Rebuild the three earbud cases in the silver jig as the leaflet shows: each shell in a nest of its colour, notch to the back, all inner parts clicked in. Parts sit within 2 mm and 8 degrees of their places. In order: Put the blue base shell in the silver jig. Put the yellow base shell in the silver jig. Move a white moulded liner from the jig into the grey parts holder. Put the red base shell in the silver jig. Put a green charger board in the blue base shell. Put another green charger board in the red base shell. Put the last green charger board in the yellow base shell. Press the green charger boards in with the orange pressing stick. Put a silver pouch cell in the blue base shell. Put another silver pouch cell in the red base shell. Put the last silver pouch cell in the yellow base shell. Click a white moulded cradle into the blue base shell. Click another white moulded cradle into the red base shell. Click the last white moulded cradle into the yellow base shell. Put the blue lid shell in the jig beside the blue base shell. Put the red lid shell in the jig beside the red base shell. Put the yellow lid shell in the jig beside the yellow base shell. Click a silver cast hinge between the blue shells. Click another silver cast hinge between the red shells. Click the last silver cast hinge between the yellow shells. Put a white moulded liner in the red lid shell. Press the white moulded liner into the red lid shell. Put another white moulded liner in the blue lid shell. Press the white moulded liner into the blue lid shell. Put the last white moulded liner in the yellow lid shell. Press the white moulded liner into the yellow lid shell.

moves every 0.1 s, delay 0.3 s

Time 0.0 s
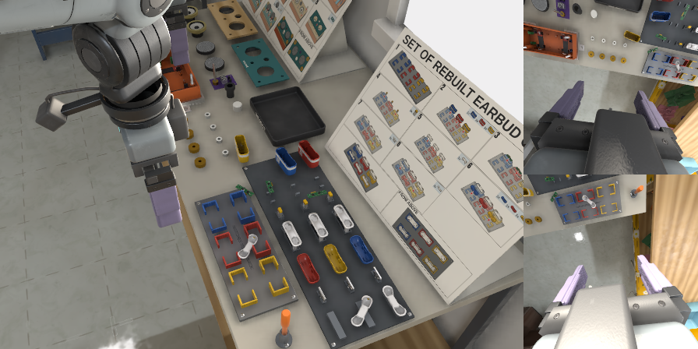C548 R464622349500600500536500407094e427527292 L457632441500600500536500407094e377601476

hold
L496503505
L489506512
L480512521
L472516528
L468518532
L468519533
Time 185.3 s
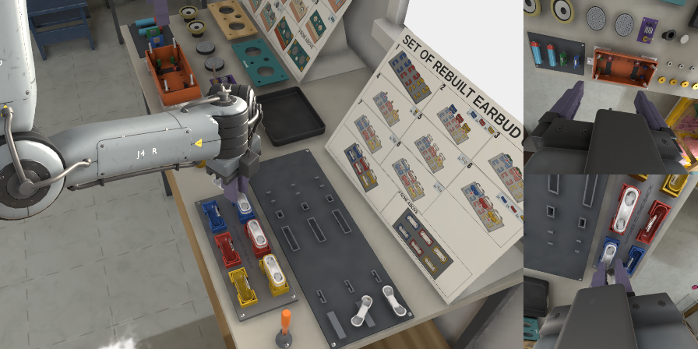C548 R483685397500600500432500426018e426600340 L437655509500600500536500407094e355597470

R493514490500512500500e498496492
R498516496500504500500
R500510499
R500503500
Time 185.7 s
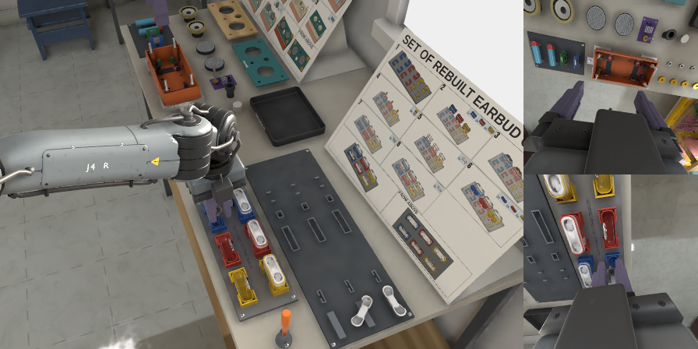C548 R476687387500600500408500461018e414596335 L437655509500600500536500407094e355597470

hold
hold
hold
hold
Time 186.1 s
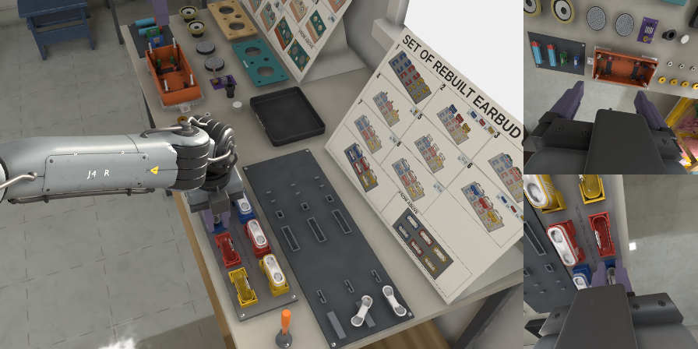C548 R475692386500600500406500465018e416596334 L437655509500600500536500407094e355597471

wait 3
R500502501
R500503501
R500503500
R500503500
R500503500
R500502500500500500510
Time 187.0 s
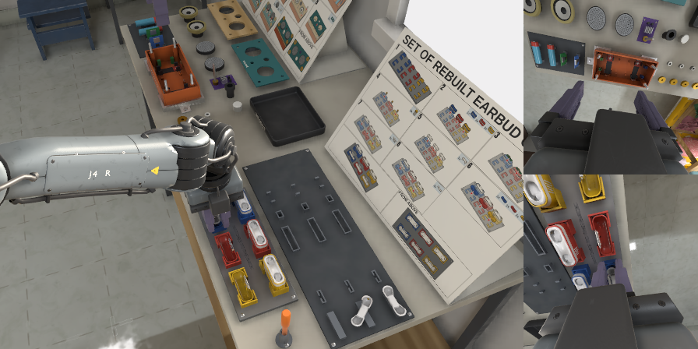C548 R475692386500600500406500465018e416596335 L437655509500600500536500407094e355597471

R500501500500500500505
hold
hold
hold
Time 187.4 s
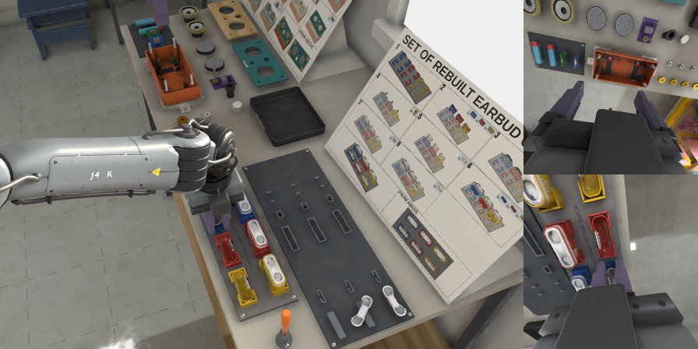C548 R476694386500600500406500465018e417596335 L437655509500600500536500407094e355597471

hold
hold
hold
hold
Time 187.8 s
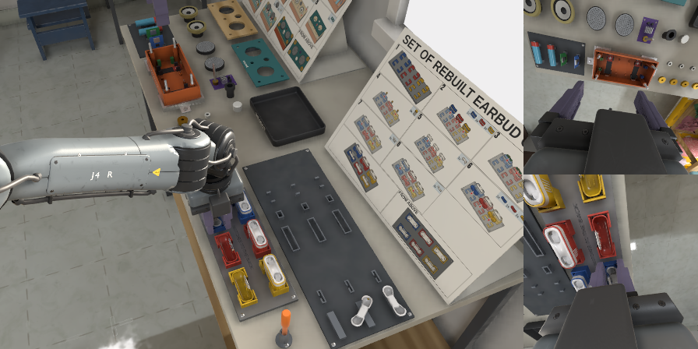C548 R476694386500600500406500465023e417596335 L437655509500600500536500407094e355597471

R500498500
R499495500500499500500
R494494499
R488495499
R486497504
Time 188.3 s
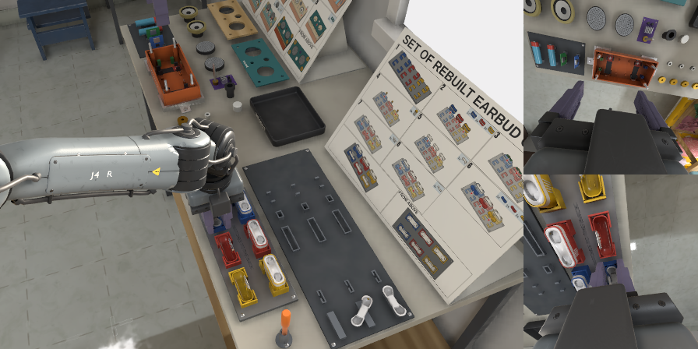C548 R476693386500600500407500464023e417596335 L437655509500600500536500407094e355597471

R487500510
R492503513
R496504512
R498505507
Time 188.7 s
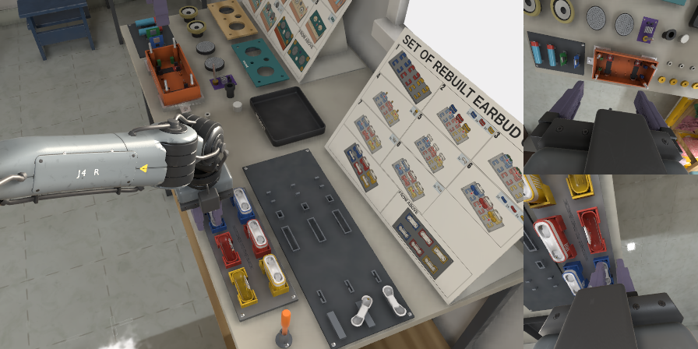C548 R470691387500600500407500464023e414594332 L437655509500600500536500407094e355597471

R498506502
R499507499
R500506500
hold
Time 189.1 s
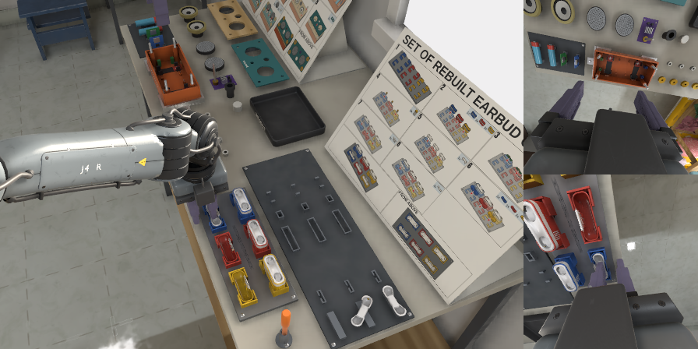C548 R469693391500600500407500464023e416595333 L437655509500600500536500407094e355597471

R499506500
hold
hold
R499506498500498501500
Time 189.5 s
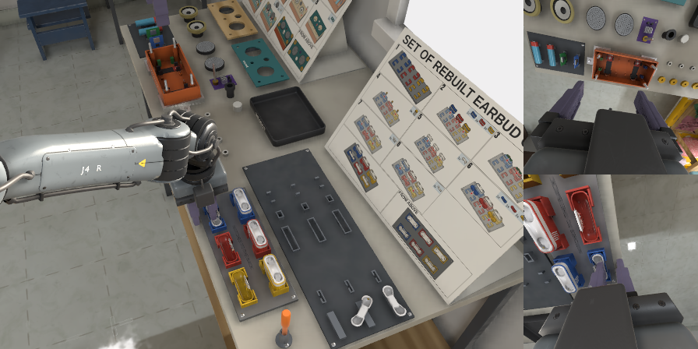C548 R469694391501600500407501464023e416595333 L437655509500600500536500407094e355597471

R499506497500497501500
hold
R499506497499499501500
hold
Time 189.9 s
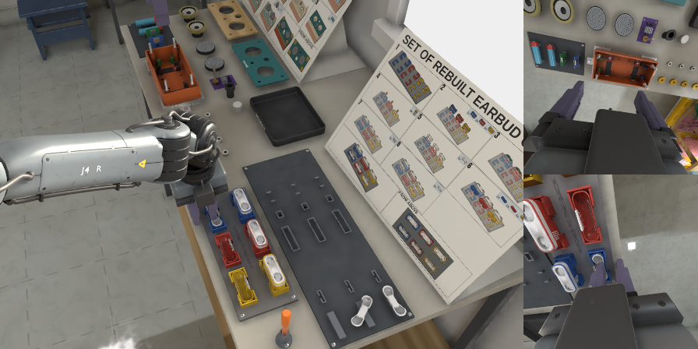C548 R469694391501600501407501462023e416595332 L437655509500600500536500407094e355597471

hold
R500506500499502501500e505502502
R501506501499503501500
R501506501
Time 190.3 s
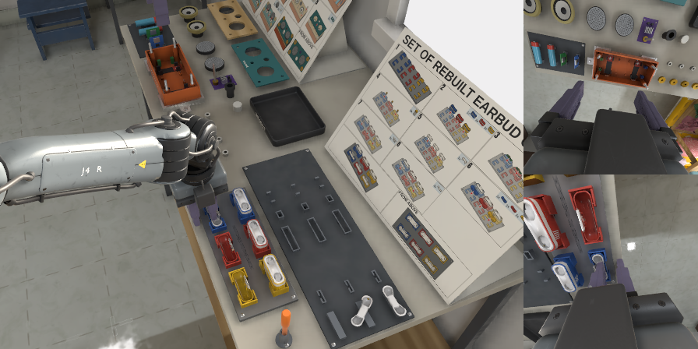C548 R469694391501600501408501461023e416594332 L437655509500600500536500407094e355597471

hold
R501506501500501501500
hold
hold
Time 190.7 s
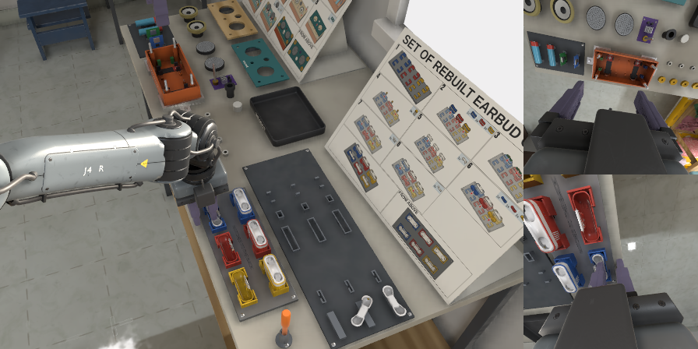C548 R469694391501600500407501463022e417595332 L437655509500600500536500407094e355597471

R501500501
R501494501499500500500
R502488502495500498500
R500485502490500497500
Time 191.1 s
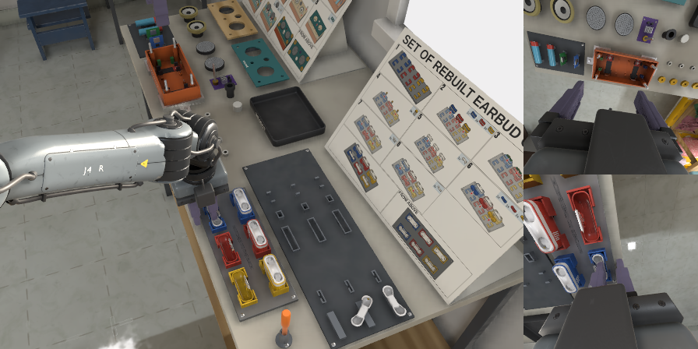C548 R469694391500600500407500464023e417595332 L437655509500600500536500407094e355597471

R499489504486500495500
R498494505483500494500
R499497503481500493500
R498501503481500493500
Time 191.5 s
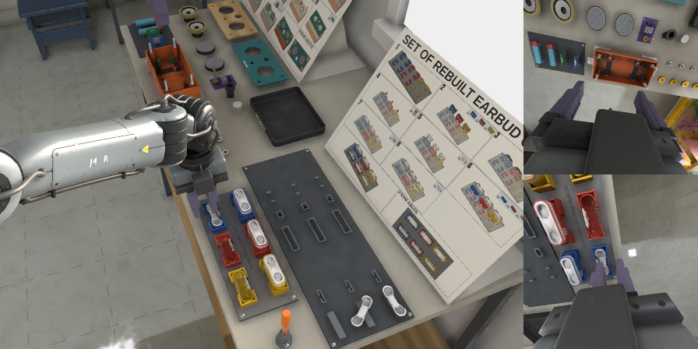C548 R469689392504599490407500464023e421595330 L437655509500600500536500407094e355597471

R497505502482500494500
R497508503487500496500
R498510502492500497500
R499508501
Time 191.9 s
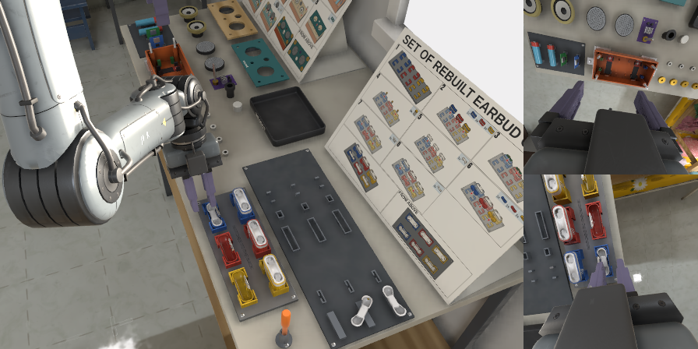C548 R469688393515592463407500464023e446597332 L437655509500600500536500407094e355597471

R500505500
R500503500
R499503500
R500503500
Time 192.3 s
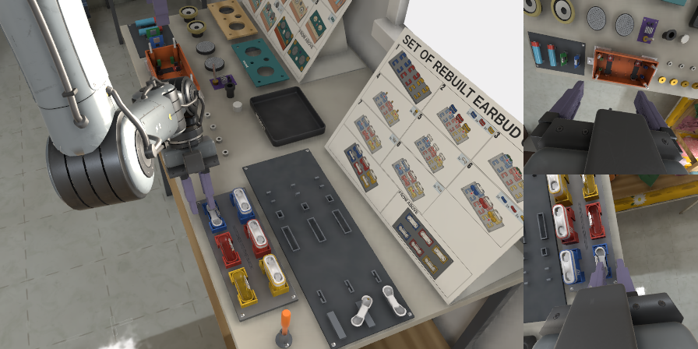C548 R468692394518586453407500464023e453600341 L437655509500600500536500407094e355597471

R500503500500501500500
R499502500500506500500
R498502501500512500500
R498502500500514501500
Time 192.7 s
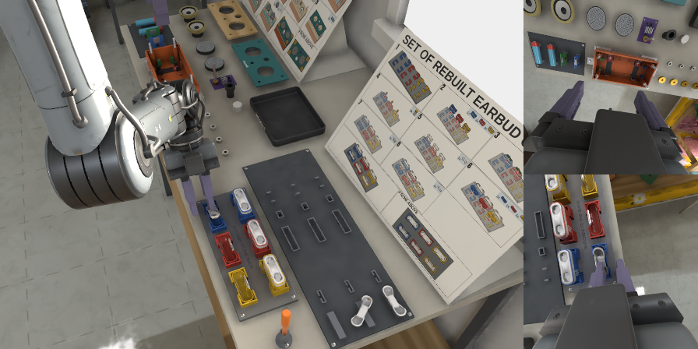C548 R468693394518587453407500464023e453600342 L437655509500600500536500407094e355597471

R498502500500513501500
R498501500500512500500
R498501499500511500500
R498501499500507500500
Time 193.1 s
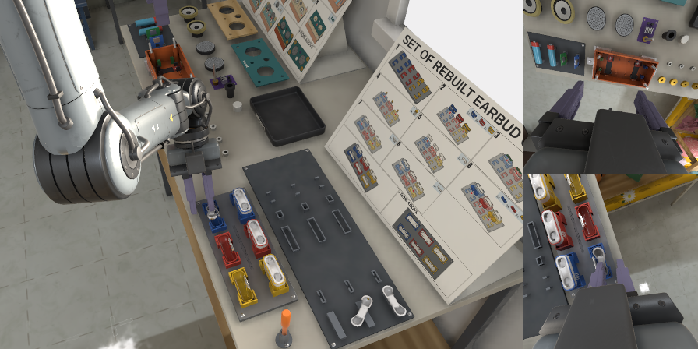C548 R468693395510587451402500481023e449601344 L437655509500600500536500407094e355597471

R499499499500503500500
hold
R500499500
hold
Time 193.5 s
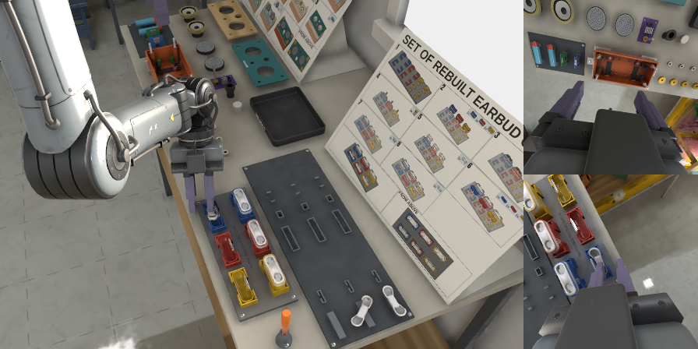C548 R467693395503587450400500494023e445602346 L437655509500600500536500407094e355597471

R500499501
R500498500
hold
R500497500
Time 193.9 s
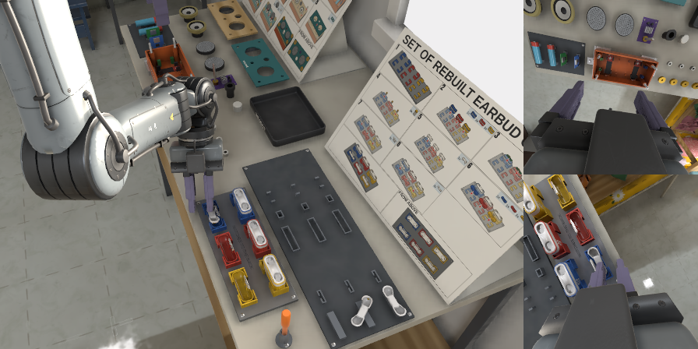C548 R467692395503587450400500494023e445602345 L437655509500600500536500407094e355597471

R500495500
R500494500500498500500
R502492497502496501503
R506488492508493502500
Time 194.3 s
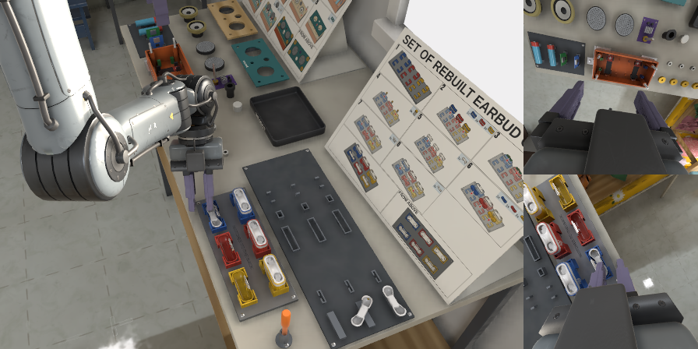C548 R467691395503587450400500494023e445602345 L437655509500600500536500407094e355597471

R510487486514491503500
R512493484517490504500
R513499485518490503500
R511503487515491502500e446492497
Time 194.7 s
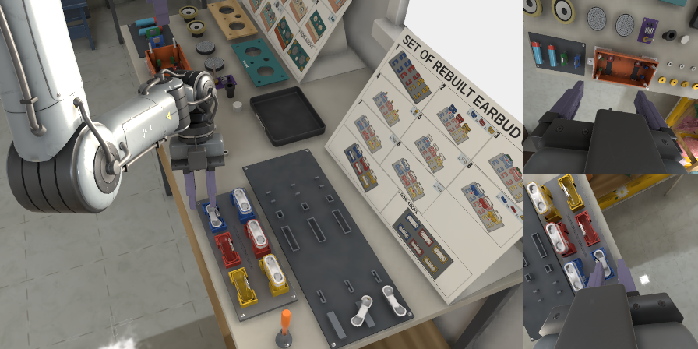C548 R469687393505591458401499486026e444600339 L437655509500600500536500407094e355597471

R509508488510493501500e458496507
R505508493506496500500e476499508
R502504498
hold
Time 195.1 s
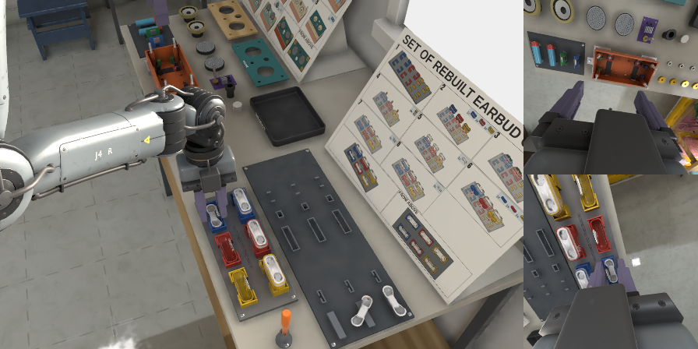C548 R474686386504598482404499472026e423595331 L437655509500600500536500407094e355597470

hold
hold
hold
hold
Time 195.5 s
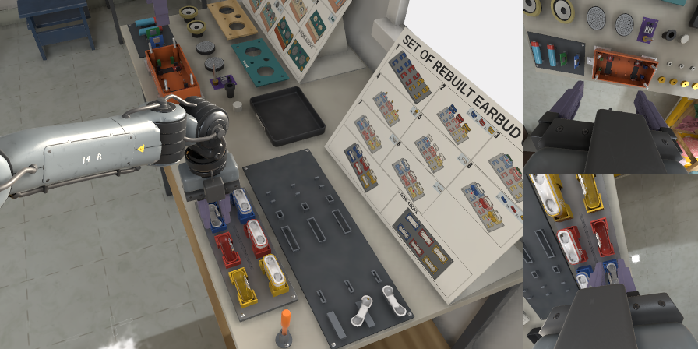C548 R475688385505599485405500470026e417595333 L437655509500600500536500407094e355597471

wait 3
R497496507495499498497
R492492513490498496500
R491494513486498495500
R489499512485498496500
R489502511486498496500
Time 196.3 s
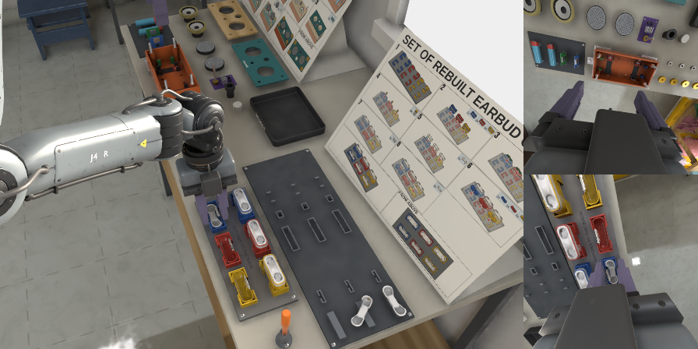C548 R474687387507598480405501469026e421595331 L437655509500600500536500407094e355597471

R490505510488498497500
R493509508490498498500
R496511506494499499500
R498511504
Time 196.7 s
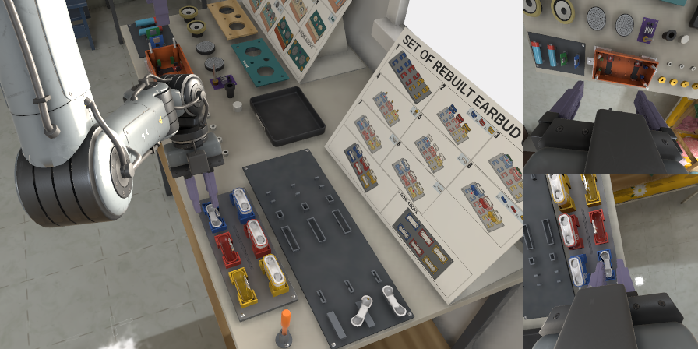C548 R470686392516590460406501465023e449597333 L437655509500600500536500407094e355597471

R498508501499500500500
R499505500
R500503500
R500503500
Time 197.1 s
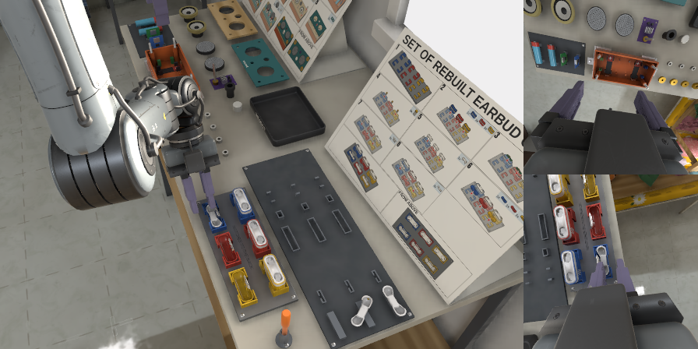C548 R468691394518587453407500464023e454600341 L437655509500600500536500407094e355597471

R500503500
R500502500500501500500
R499501501500507500500
R498501501500512500500
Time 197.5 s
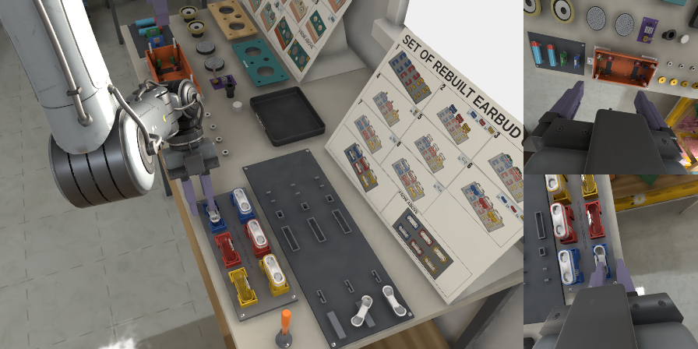C548 R468693394518586453407500464023e453600343 L437655509500600500536500407094e355597471

R498501501500513500500
R498501500500513500500
R498501500500512500500
R498501499500511500500
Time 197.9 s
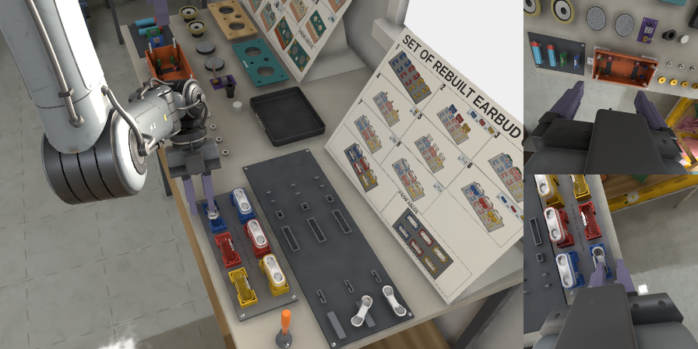C548 R468693394512586451403500476023e451601344 L437655509500600500536500407094e355597471

R499500499500507500500
R499499498500503500500
hold
R500498500
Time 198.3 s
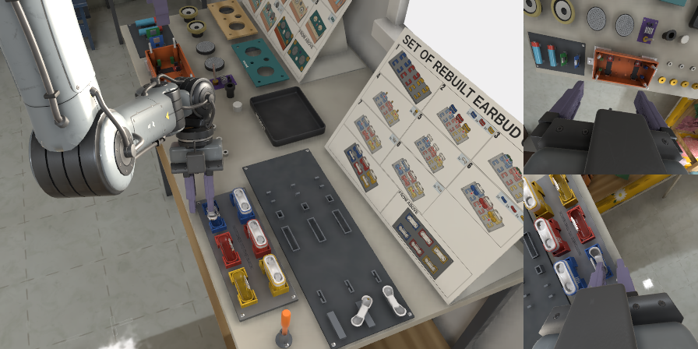C548 R467693395504587450400500493023e446603347 L437655509500600500536500407094e355597471

hold
hold
R500499500
R500498500
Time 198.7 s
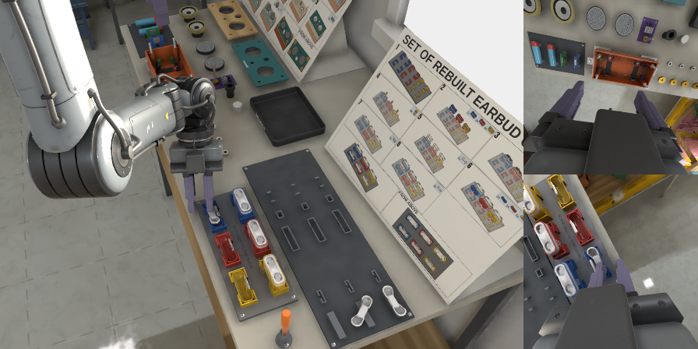C548 R467692395503587450400500494023e446603346 L437655509500600500536500407094e355597471

R501497500
R501496500
R500493500500498501500
R501491498502495501503
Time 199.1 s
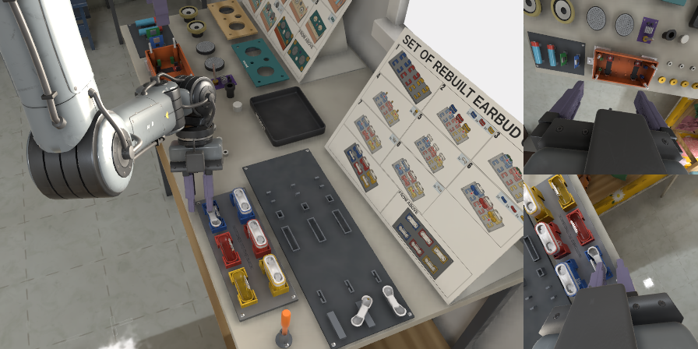C548 R467692395503587450400500494023e446602346 L437655509500600500536500407094e355597471

R506488492508493502500
R510488486513492503500
R512493484516491503500
R512498486517490503500
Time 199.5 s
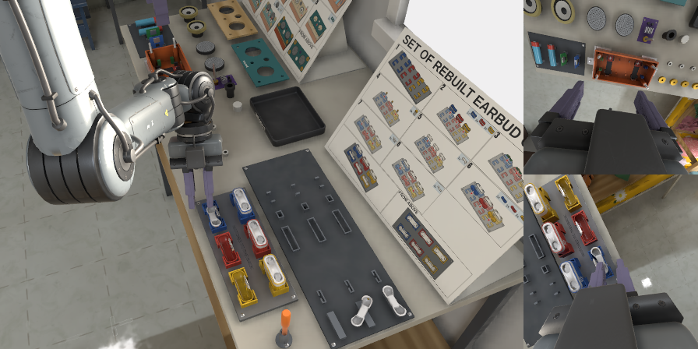C548 R468688394505588453401499489023e447601343 L437655510500600500536500407094e355597471

R511502487515491502500
R509508488511493501500
R506509492507495500500
hold
